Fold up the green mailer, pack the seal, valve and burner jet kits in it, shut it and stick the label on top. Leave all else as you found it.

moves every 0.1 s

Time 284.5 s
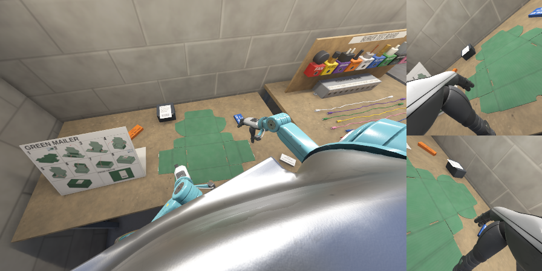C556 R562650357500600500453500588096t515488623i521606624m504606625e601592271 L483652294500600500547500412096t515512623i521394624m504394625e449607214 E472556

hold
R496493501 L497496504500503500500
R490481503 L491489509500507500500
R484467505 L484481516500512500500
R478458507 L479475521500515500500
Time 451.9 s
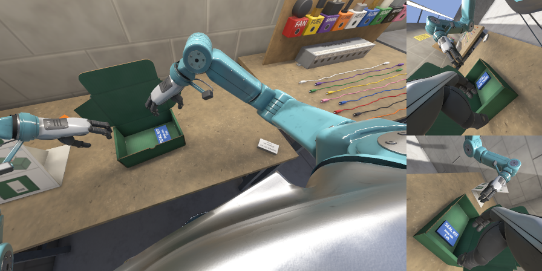C556 R472583337490595529406500465069t515505625i521589625m504588625e557571325 L417590309498597522414509451052t515486624i521420625m504420625e399581227 E472556

B483488449
B481486442
B479485436
B477484431
B475483427
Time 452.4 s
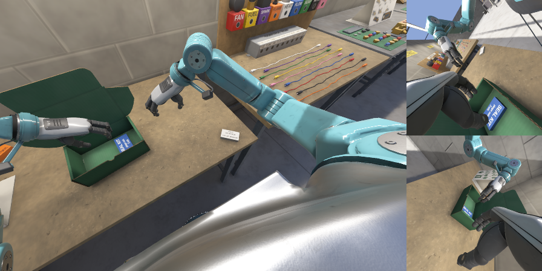C556 R472583337489595529406500465069t515505625i521589625m504588625e555571326 L417590309498597522414509451052t515486624i521420625m504420625e398581226 E472556

B474482423
B473481421
R500500500 B473481420
B473482421
B474482422
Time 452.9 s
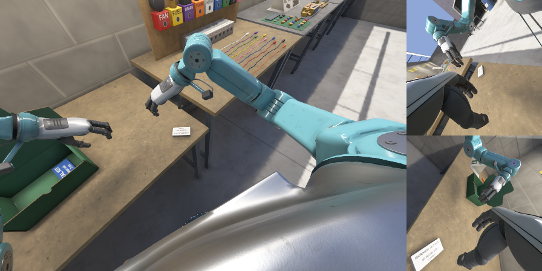C556 R472583337489595529406500465069t515505625i521589625m504588625e555571326 L417590309498597522414509451052t515486624i521420625m504420625e398581226 E472556

B475482424
B476483427
B477484431
L499500499500500500500 B478485436
B480486443
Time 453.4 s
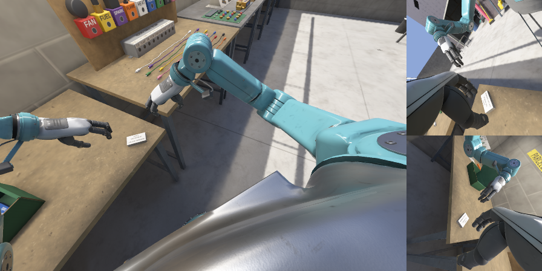C556 R472583337489595529406500465069t515505625i521589625m504588625e556571326 L416590309497598522414509451052t515486624i521420625m504420625e398581227 E472556

L500500500 B483488450
B486490457
B489491465
B492493474
B495496483
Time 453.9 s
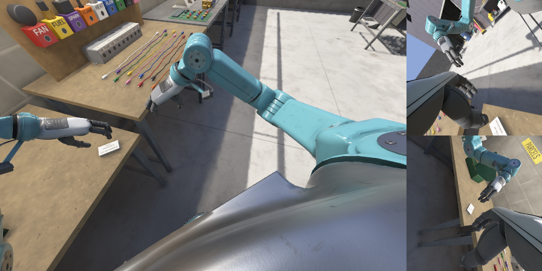C556 R472583337489595529406500465069t515505625i521589625m504588625e560571324 L416590309497597522414509451052t515486624i521420625m504420625e400581229 E472556

B497498491
hold
hold
hold
E511496
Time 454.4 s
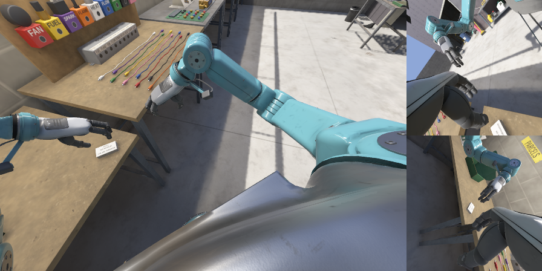C556 R472583337490595529406500465069t515505625i521589625m504588625e560571324 L417590309498597522413509451052t515486624i521420625m504420625e400581229 E472556

E536486
E569473
E600460
E623451
E632447
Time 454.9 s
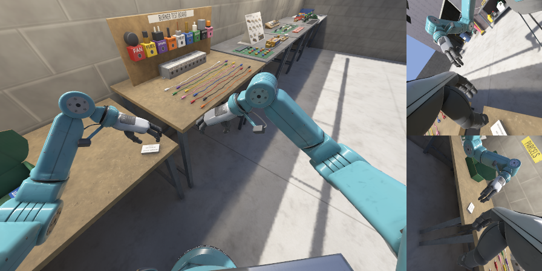C546 R522587337503595530400500510069t515505625i521589625m504588625e595574287 L459594336508597521401509494052t515486624i521420625m504420625e409584272 E498546

E627449
E608457
E576470
hold
hold
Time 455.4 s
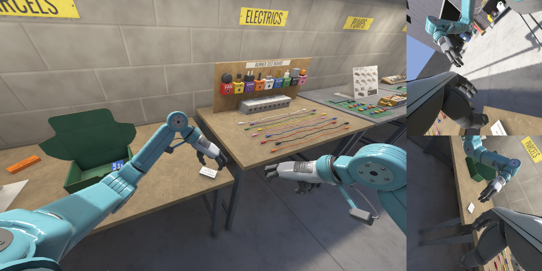C535 R568591315516595526415500553069t515505625i521589625m504588625e611578237 L512598342516597515408509539052t515486624i521420625m504420625e438589307 E525535

hold
hold
hold
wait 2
L500501502500495500500t500505500i500496500m500495500
L500502504501490501500t500509500i500492500m500491500
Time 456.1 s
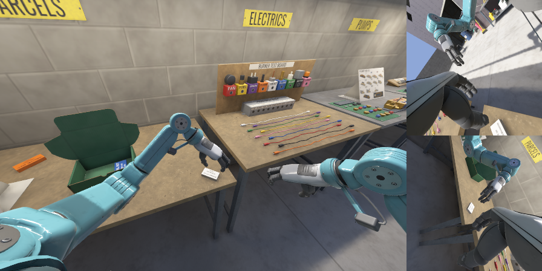C535 R570591314517595525416500555069t515505625i521589625m504588625e611578235 L514599342515597516407509536056t515489624i521417625m504417625e440589308 E526535

L499502506501485501500
L499503507501482501500m500496500
L499503507502481501500
L500503508502481501500
L500503508501480501500
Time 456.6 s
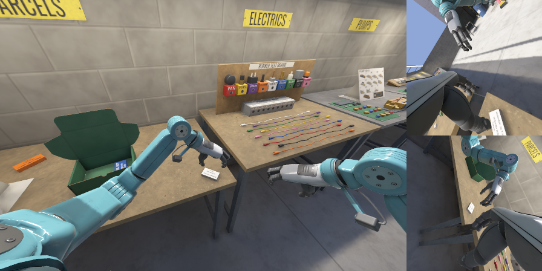C535 R570591314517595525416500555069t515505625i521589625m504588625e611578235 L513600347507597522400506505068t515495624i521412625m504411625e438592305 E526535

L500503508501480501500
L500503508502480501500
L500503508502481501500
L500503508501481501500
L500503508501480501500
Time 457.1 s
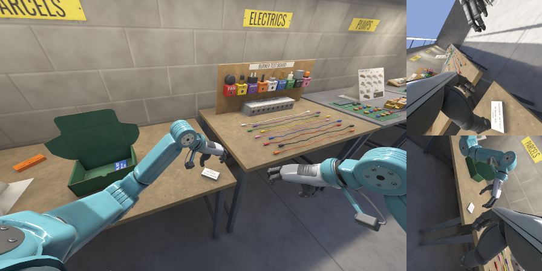C535 R570591314517595525416500555069t515505625i521589625m504588625e611578235 L513601351497597525405505469068t515495624i521412625m504411625e440594303 E526535

L500503508501480502500
L500503508501481502500
L500503509501481502500
L499504509501480502500
L499503509501480502500
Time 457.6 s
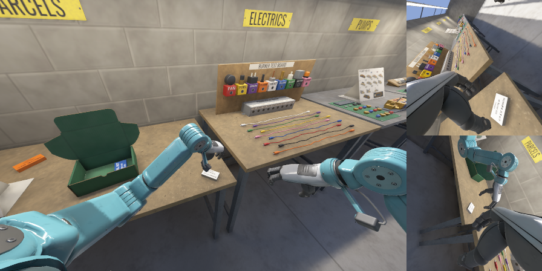C535 R570591314517595525416500555069t515505625i521589625m504588625e611578235 L512603356485596523422502437068t515495624i521412625m504411625e446595303 E526535

L500503508501480502500
L500503508500481502500
L500503509500481502500
L500503509500482502500
L500502508501483501500
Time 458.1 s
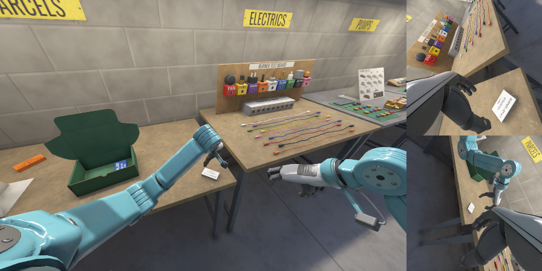C535 R570591314517595525416500555069t515505625i521589625m504588625e611578235 L512605360475596516448500415068t515495624i521412625m504411625e454594303 E526535

L500502506501487501500
L499502504500491501500
L500501502500495501500
L500500501
hold
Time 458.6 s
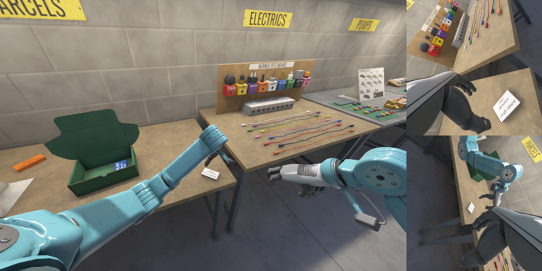C535 R570591314517595525416500555069t515505625i521589625m504588625e611578235 L511605361472595513459500409068t515495624i521412625m504411625e458594303 E526535

hold
L500512499i500499500
L501526498
L502536498500501500500
L502538498
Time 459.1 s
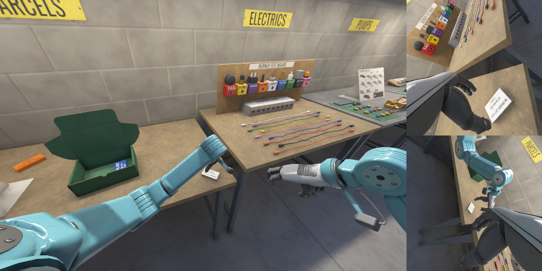C535 R570591314517595525416500555069t515505625i521589625m504588625e611578235 L512616361472595513458500409069t515495624i521411625m504411625e457597300 E526535

L501533498
L501525499
L501520500
L500519500t500497500i500504500m500503500
L500514500t500495500i500506500m500505500
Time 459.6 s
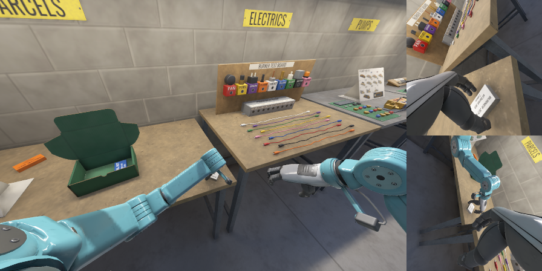C535 R570591314517595525416500555069t515505625i521589625m504588625e611578235 L512629360472595513458500409066t515494624i521413625m504413625e455601296 E526535

L500509500t500495500m500505500
Lt500495500m500501500
Lt500498500m500501500
L500500500
Lt500496500i500505500m500505500
Lm500505500
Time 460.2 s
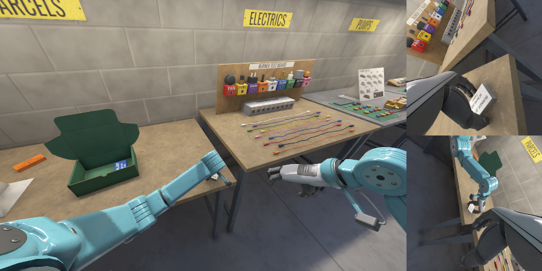C535 R570591314517595525416500555069t515505625i521589625m504588625e611578235 L512630360472595513458500409054t515487624i521419625m504419625e455601295 E526535

Lt500495500i500505500m500505500
Lt500496500i500505500m500505500
Lt500496500i500505500m500505500
Lt500496500i500505500m500505500
Lt500501500i500504500m500505500
Lt500499500i500501500m500501500
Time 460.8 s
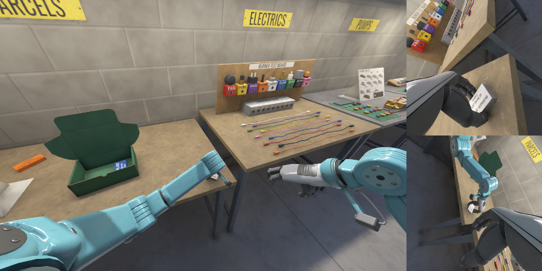C535 R570591314517595525416500555069t515505625i521589625m504588625e611578235 L512630360472595513458500409043t515483624i521426625m504426626e455601295 E526535

Lt500494499i500502499m500501499
Lt500488498i500503499m500501499
Lt501488498i500505499m500502499
Li500507499m500504499
Lm500505499
hold
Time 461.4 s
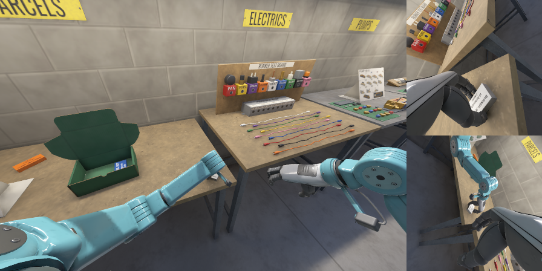C535 R570591314517595525416500555069t515505625i521589625m504588625e611578235 L512630360472595513458500409040t516482624i521426625m504426625e455601295 E526535

Lt500490499
hold
hold
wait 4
L501499499
hold
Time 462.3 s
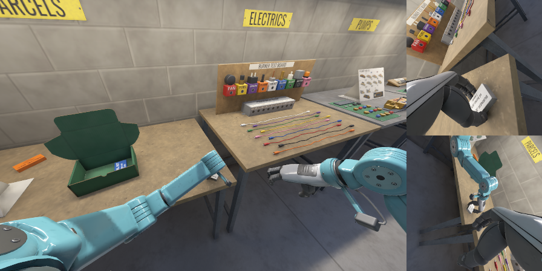C535 R570591314517595525416500555069t515505625i521589625m504588625e611578235 L512630360472595513458500409040t515482624i521427625m504426625e455601295 E526535

hold
L500500500
hold
L500493500
L500479500
L492467500500501500500
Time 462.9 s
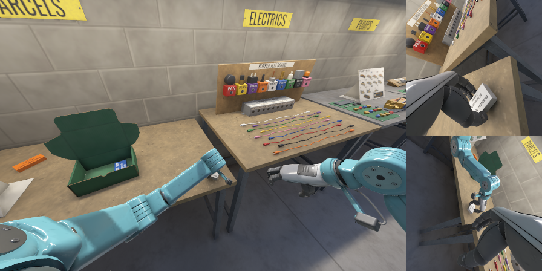C535 R570591314517595525416500555069t515505625i521589625m504588625e611578235 L512626360472595513458500409040t515482624i521427625m504426625e455600296 E526535

L478463500500503500500
L463468501500505500500
L452479501500507500500
L446487500500507500500
L444489500499507500500
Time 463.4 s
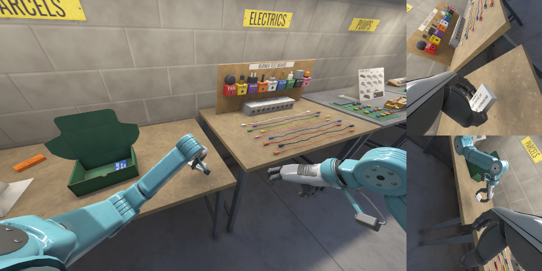C535 R570591314517595525416500555069t515505625i521589625m504588625e611578235 L493613360474595516449501414040t515482624i521427625m504426625e438599297 E526535

L444489500499508500500
L443490500500508501500
L443490500500507501500
L444489501500507500500
L444489501500507500500
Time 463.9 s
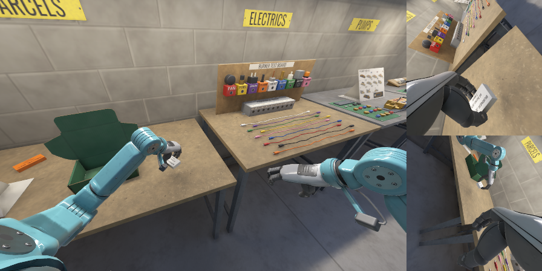C535 R570591314517595525416500555069t515505625i521589625m504588625e611578235 L463607360476595520438501422040t515482624i521427625m504426625e412593290 E526535

L444489500500507500500
L444489500499508500500
L444490500499508500500e473487477
L444492500500507501500
L443494499500507501500
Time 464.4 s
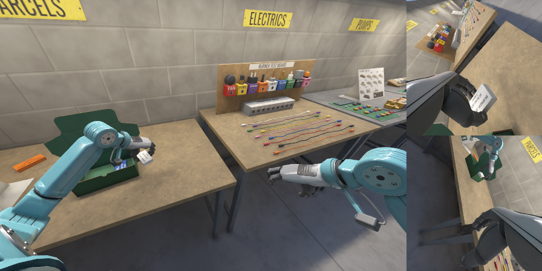C535 R570591314517595525416500555069t515505625i521589625m504588625e611578235 L434602360479595523427500432040t515482624i521427625m504426625e394585278 E526535

L443496499500507501500
L443498499500507500500
L443500499500507500500
L443501498500507501500
L443502498500508501500
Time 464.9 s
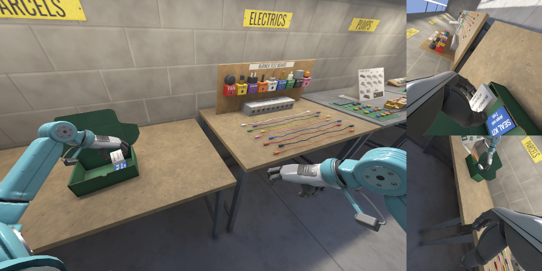C535 R570591314517595525416500555069t515505625i521589625m504588625e611579235 L404601360483595525419501442040t515482624i521427625m504426625e389582271 E526535

L443502498500508501500
L443503498500507501500
L444506498500507501500
L456517498500506501500
L477533499
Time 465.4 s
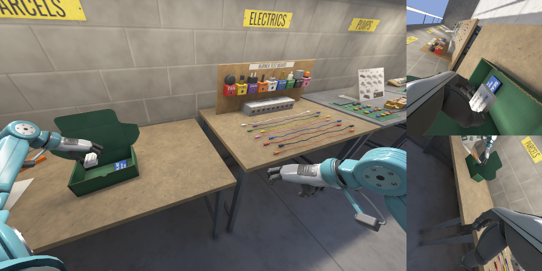C535 R570591314517595525416500555069t515505625i521589625m504588625e611578235 L376605358487595528412501453040t515482624i521427625m504426625e386575274 E526535

L493544500
L499543500
L500536500
L500530500
L501523500
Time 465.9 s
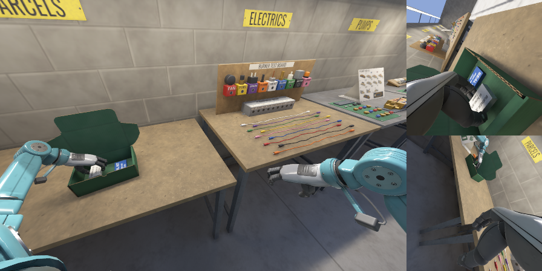C535 R570591314517595525416500555069t515505625i521589625m504588625e611578235 L374625358486595528411500454040t515482624i521427625m504426625e389581274 E526535

L501516500
L500509500t501495500i500503500m500502500
Lt500501500i500501500m500501500
L500501500i500499500m500499500
Lt500501500i500498500m500498500
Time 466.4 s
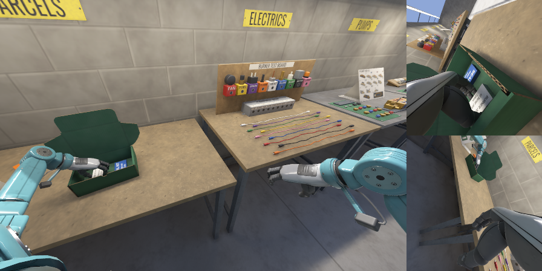C535 R570591314517595525416500555069t515505625i521589625m504588625e611578235 L374629358486595528411500454043t515484625i521426625m504426626e390582275 E526535

Lt500501500i500497500m500497500
Lt500502500i500497500m500497500
Lt500507500i500493500m500492500
Lt500505500
Li500495500
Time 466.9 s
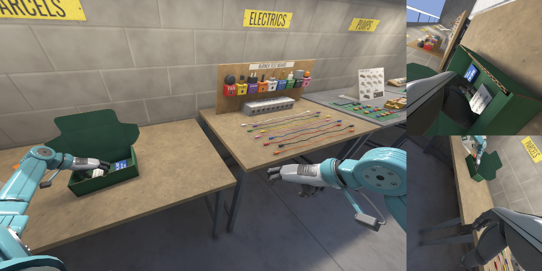C535 R570591314517595525416500555069t515505625i521589625m504588625e611578235 L374629358486595528411500454056t515489625i521419625m504418626e390582275 E526535

hold
hold
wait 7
R497492493 L500485500
R493484485 L500470500
R490477479 L500455500
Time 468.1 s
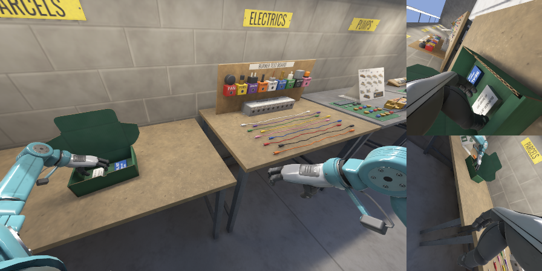C535 R568588311517595525416500555069t515505625i521589625m504588625e612578235 L374623358486595528411500454058t515490625i521417625m504416626e389581274 E526535

R489476478 L503449500
R491479481 L517455498
R494485486 L534469496
R497492493 L547485495
L554495494
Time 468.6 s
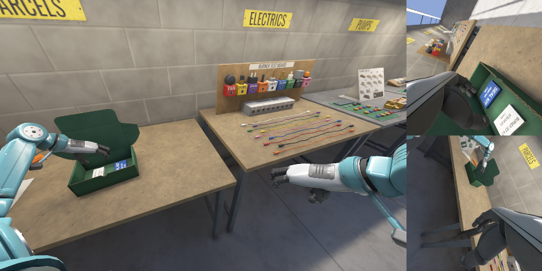C535 R564579302517595526416500555069t515505625i521589625m504588625e614574235 L387604357485595528411500453058t515490625i521417625m504416626e387580271 E526535

L557501494
L557501494
L558501494
L558501493
L557501493
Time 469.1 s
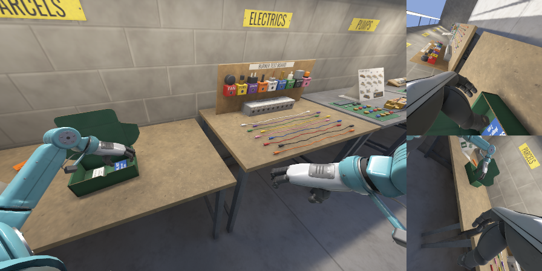C535 R564579302517595525416500555069t515505625i521589625m504588625e614574235 L417605354485595528412500453058t515490625i521417625m504416626e391586268 E526535

L557500494
L557500493
L557501491
L556501487
L555501484
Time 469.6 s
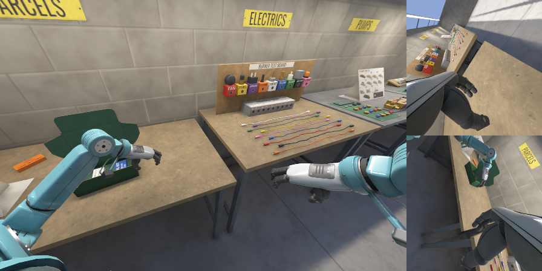C535 R564579302517595525416500555069t515505625i521589625m504588625e614574235 L447605349485595528411500453058t515490625i521417625m504416626e395588274 E526535

L554501481e517509516
L553500479e521512517
L552500477e525514518
L552501475e530515518
L552501474e536516517
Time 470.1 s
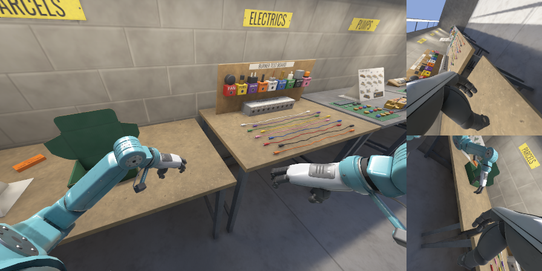C535 R564579302517595525416500555069t515505625i521589625m504588625e614574235 L475605338485595528412500453058t515490625i521417625m504416626e407594283 E526535

L552500474e542517516
L552500474e547517514
R500500500 L552501475
L552501475
L552501474
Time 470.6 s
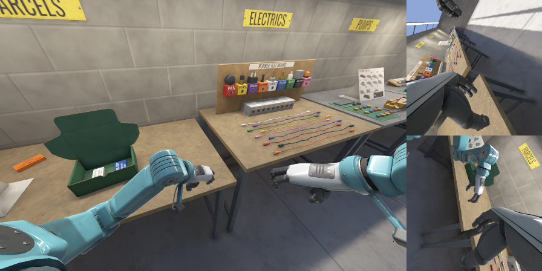C535 R564579302517595525416500555069t515505625i521589625m504588625e614574235 L502605325485595528412500453058t515490625i521417625m504416626e431602290 E526535

L552501474
L551501475
L549500476
L545500477e539494505
L535500482e526488512
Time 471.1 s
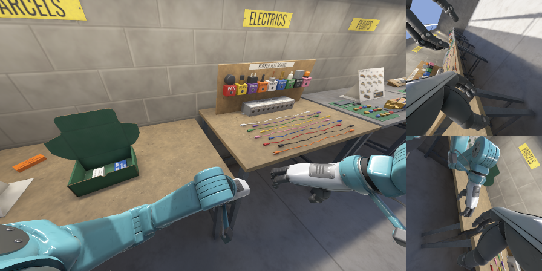C535 R564579302517595525416500555069t515505625i521589625m504588625e614574235 L526606313485595528411500453058t515490625i521417625m504416626e457603292 E526535

L524501488e516488513
L513501494e508494507
hold
L500500500
hold
